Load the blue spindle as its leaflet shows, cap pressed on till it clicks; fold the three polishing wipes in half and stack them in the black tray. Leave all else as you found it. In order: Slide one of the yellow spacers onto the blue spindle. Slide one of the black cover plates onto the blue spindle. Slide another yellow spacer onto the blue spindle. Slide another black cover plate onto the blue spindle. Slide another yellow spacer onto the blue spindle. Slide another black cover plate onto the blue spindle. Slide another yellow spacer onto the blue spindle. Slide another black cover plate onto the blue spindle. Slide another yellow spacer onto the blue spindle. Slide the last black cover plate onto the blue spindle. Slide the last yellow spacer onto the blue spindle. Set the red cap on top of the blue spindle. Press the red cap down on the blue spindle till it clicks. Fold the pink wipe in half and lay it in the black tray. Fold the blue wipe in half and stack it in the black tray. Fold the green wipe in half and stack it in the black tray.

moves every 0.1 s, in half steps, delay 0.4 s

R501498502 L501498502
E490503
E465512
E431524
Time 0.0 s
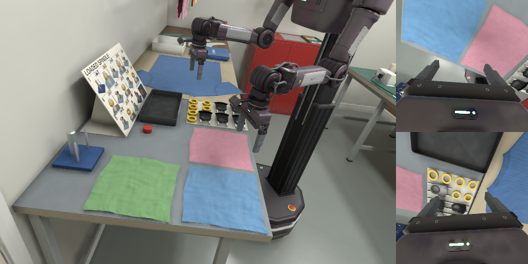C533 R511606533500600500471500596110e593560568 L556614414500600500470500596110e632563464

E401534
E385539
E387538
E407532
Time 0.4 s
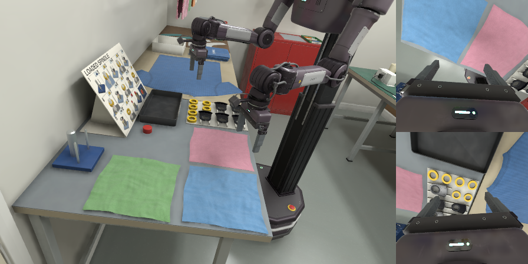C533 R511606533500600500471500596110e592560568 L556614414500600500470500596110e632563464

E441520
hold
hold
hold
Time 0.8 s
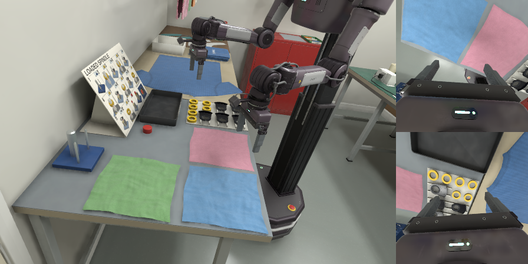C533 R511606533500600500471500596110e592560568 L556614414500600500470500596110e632563464

hold
hold
hold
E500502
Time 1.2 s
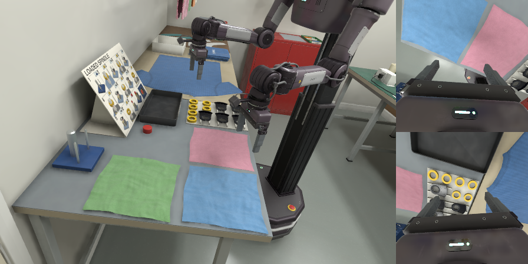C533 R511606533500600500471500596110e592560568 L556614414500600500470500596110e632563464

E503517
E509543
E515570
E518582
E516572
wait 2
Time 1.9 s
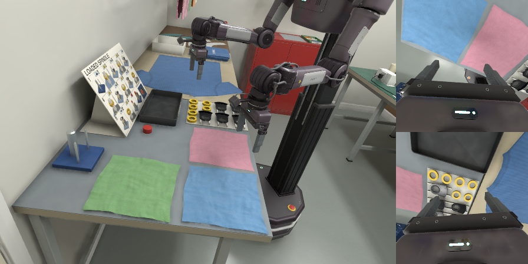C533 R511606533500600500471500596110e592560568 L556614414500600500470500596110e632563464

hold
hold
hold
hold
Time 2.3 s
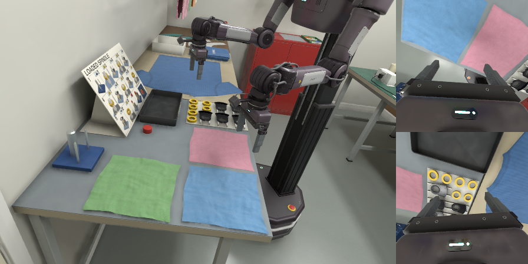C533 R511606533500600500471500596110e592560568 L556614414500600500470500596110e632563464

hold
L503498503500524500500
L503498503500550500500
L502498501500574500500
L502498501500594500500
L501498503500602500500
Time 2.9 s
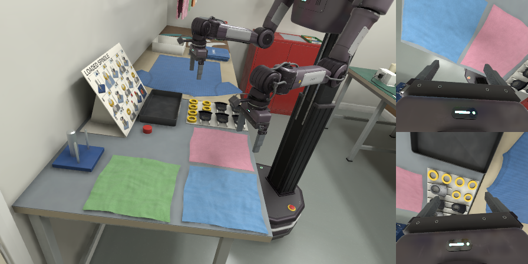C533 R511606533500600500471500596110e592560568 L556614414500600500470500596110e632563464

L501498503499604502500
L502498501499604502500
L501498503500602500500
L501498503500604500500
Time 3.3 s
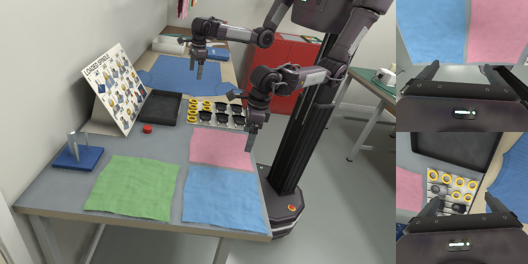C533 R511606533500600500471500596110e592560568 L556615414501600500525500597110e632563463

L502496501500602500500
L502498501500590500500
L501498503500572500500
L501498503500540500500
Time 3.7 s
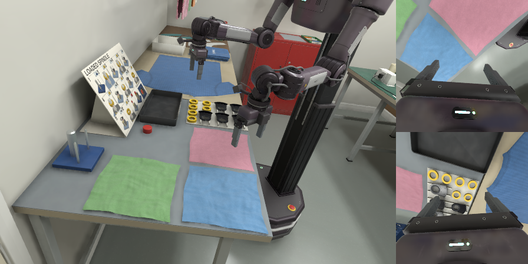C533 R511606533500600500471500596110e592560568 L556615414500600500587500550110e629562462

L503498503500512500500
hold
hold
hold
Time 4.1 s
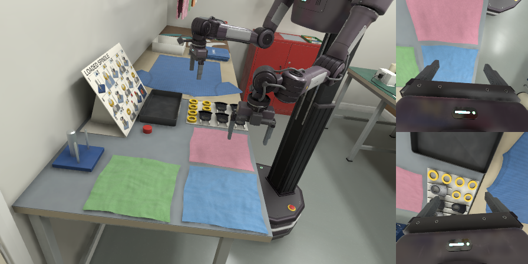C533 R511606533500600500471500596110e592560568 L556615414500600500599500483110e626560460

hold
L501496503
L503494503
hold
hold
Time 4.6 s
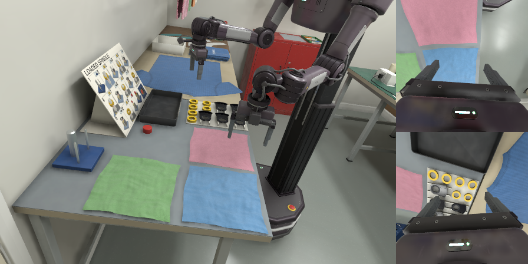C533 R511606533500600500471500596110e592560568 L556615414500600500598500478110e626560460

hold
hold
L501498503e491494487
Le486490483
hold
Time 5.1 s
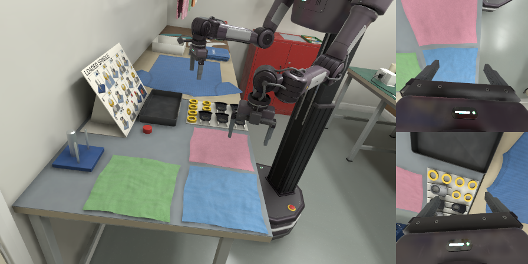C533 R511606533500600500471500596110e592560568 L557614414500600500598500478110e626560460

hold
hold
hold
B500501499
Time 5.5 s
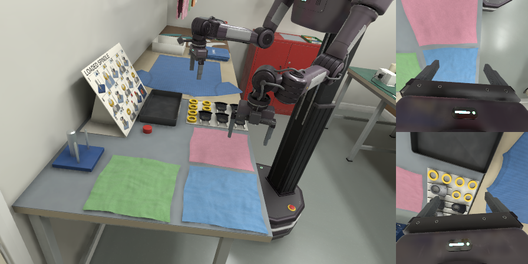C533 R511606533500600500471500596110e592560568 L556614414500600500598500478110e625559459

L501498503 B500503495
B501507488
B501511480
B502515473
B502519467
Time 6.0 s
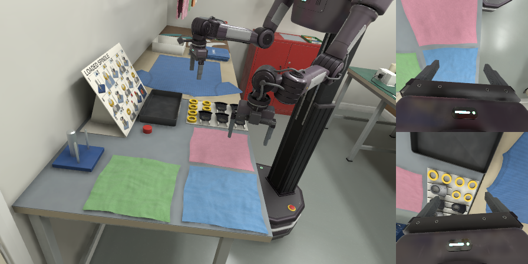C533 R511606534500600500471500596110e592560568 L556614414500600500597500478110e624559459

B503523460
B503527454
B504530448
B504533443
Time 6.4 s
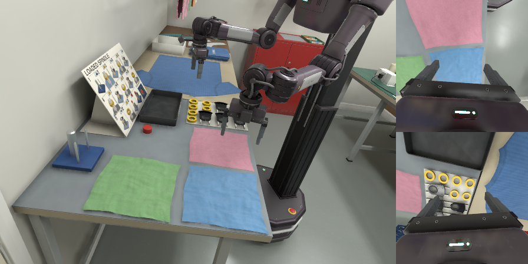C533 R512606538500600500477500597110e595560567 L549614416500600500596500471110e621559456

B505536438
B505538434
B506540430
B506542426
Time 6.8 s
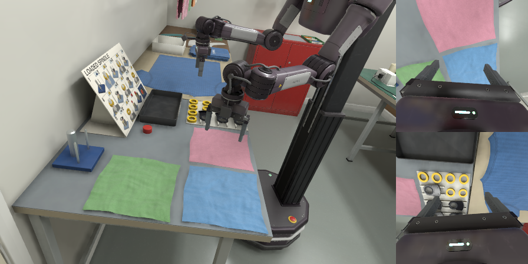C533 R516606546500600500492500600110e602560563 L534614420500600500590500457110e612559449

B507544423
B507545421
B507546420
B507546419
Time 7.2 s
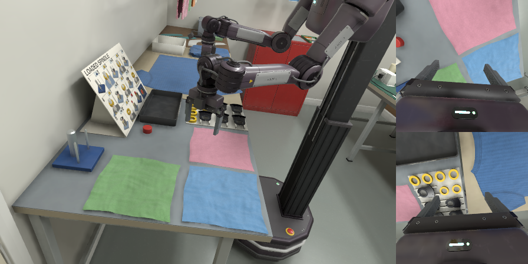C533 R524606557500600500513500599110e611560555 L515614429500600500579500439110e598559442

B507547418
B507546418
B508546419
B507545422
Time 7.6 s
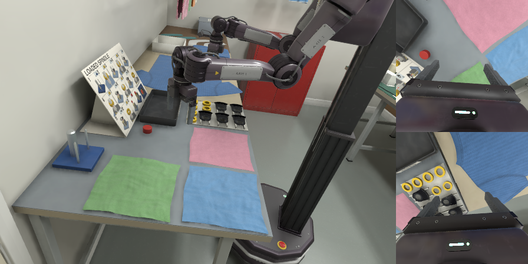C533 R535606567500600500537500593110e619560544 L495614446500600500562500422110e579559438

R503500501 B507544424
B506542426
B506540429
B505538433
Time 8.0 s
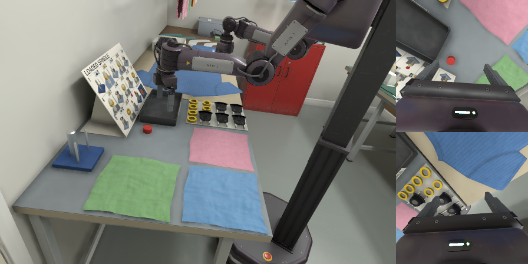C533 R549606574500600500559500580110e625560531 L480614467500600500540500408110e559559438

B505536438
B504533443
B504530448
B503526454
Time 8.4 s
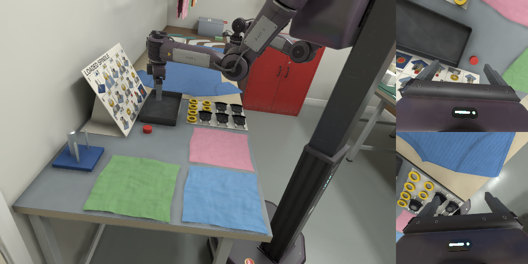C533 R562606577500600500576500565110e627560518 L471614488500600500519500402110e541559443

B503523460
B502519466
B502515473
B501511481
